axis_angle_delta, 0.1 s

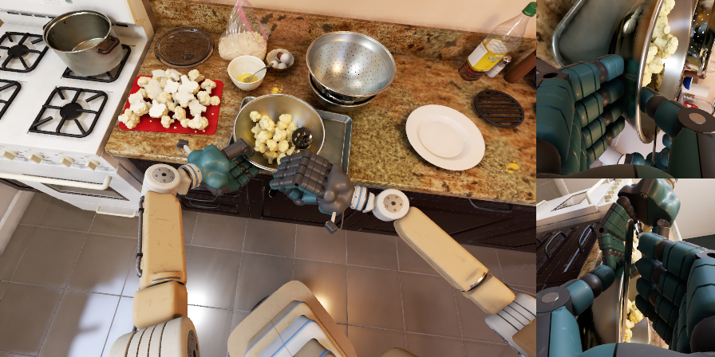R 489 -255 120, 83 54 -17, 27 -12 96, 27, tips 0 -28 180, 43 25 183, 14 25 183, -14 25 183, -43 25 183. L 622 -220 85, 4 -85 -53, 2 -53 85, 10, tips 0 23 180, 43 -13 183, 14 -13 183, -14 -13 183, -43 -13 183. Camera 320 -35 731, 30 -28 -91, -62 -78 4

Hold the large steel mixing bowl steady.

right position: 0.0 0.0 0.0; gripper: 3.2; thumb: 0.0 -0.3 0.1; index: 0.0 0.2 -0.1; middle: 0.0 0.2 -0.1; ring: 0.0 0.2 -0.1; little: 0.0 0.2 -0.1
left position: 0.0 0.0 0.1; rotation: -0.99 0.15 0.08 0.7; gripper: 0.0; thumb: 0.0 -1.0 -0.4; index: 0.0 0.5 -0.2; middle: 0.0 0.5 -0.2; ring: 0.0 0.5 -0.2; little: 0.0 0.5 -0.2
